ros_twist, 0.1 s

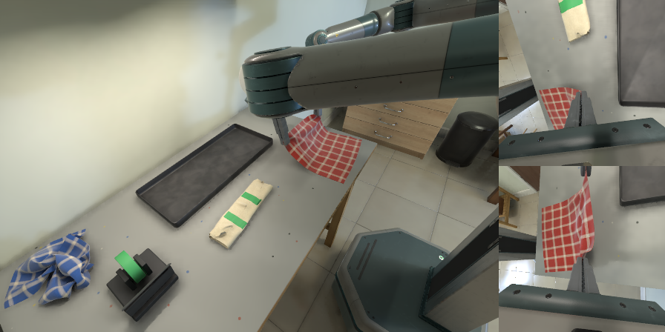R 582 -87 873, -29 29 -91, 93 -13 -34, 2. L 590 149 876, -29 -7 -95, 96 0 -30, 2. Base. Camera 252 743 1378, 48 -56 -67, -79 -62 -5

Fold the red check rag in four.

right_twist: {linear: {x: -0.045, y: -0.001, z: 0.015}, angular: {x: 0.09, y: -0.31, z: 0.29}}
right_gripper: {position: 0.000}
left_twist: {linear: {x: -0.062, y: 0.000, z: 0.021}, angular: {x: 0.01, y: -0.18, z: 0.11}}
left_gripper: {position: 0.000}
cmd_vel: {linear: {x: 0.000, y: 0.000}, angular: {z: 0.00}}
